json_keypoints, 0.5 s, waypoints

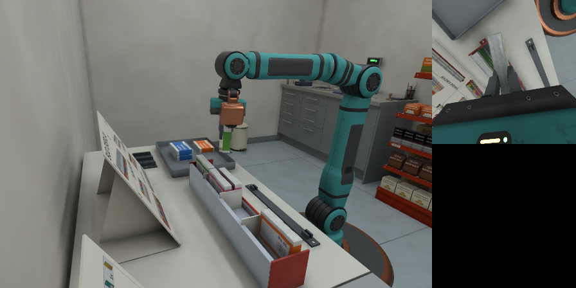R 537 -201 197, 4 -1 -100, -77 64 -4, 17. Base. Camera 1144 365 455, -67 -67 -33, -72 70 3
{"arm": {"points": [531.8, -199.5, 317.3, 551.5, -212.8, 198.2, 522.7, -189.1, 196.7]}, "base": [0.0, 0.0, 0.000]}

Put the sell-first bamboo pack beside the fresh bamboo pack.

{"arm": {"points": [576.7, -175.0, 308.4, 586.4, -215.5, 194.4, 552.9, -200.6, 192.2]}, "base": [0.0, 0.2, 0.000]}
